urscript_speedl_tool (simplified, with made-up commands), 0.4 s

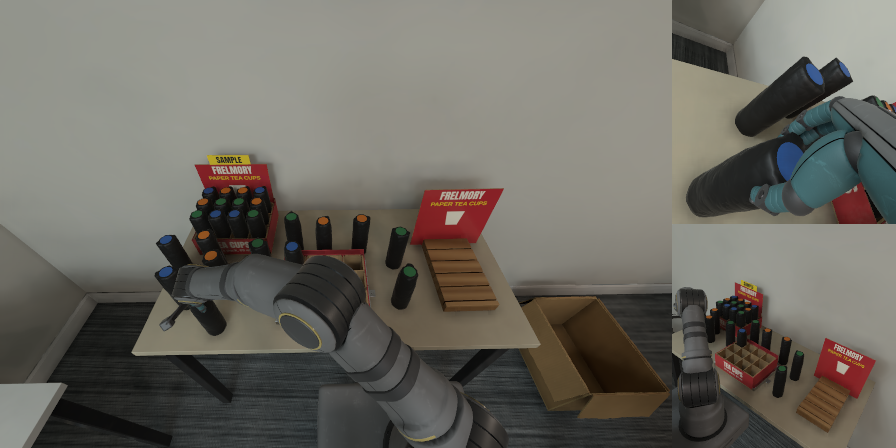R -350 632 342, 0 100 0, -72 0 69, 37, tips 13 14 104, 18 63 105, 3 64 105. Base. Camera 1541, 0 71 70, 100 0 0

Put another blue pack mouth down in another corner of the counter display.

speedl(in_tool([-0.031, -0.023, -0.151, 0.00, 0.00, 0.00]), a=5)
rq_move(184)
set_thumb([0.000, 0.000, 0.000])
set_index([0.000, 0.000, 0.000])
set_middle([0.000, 0.000, 0.000])
set_base([0.000, 0.000, 0.000])
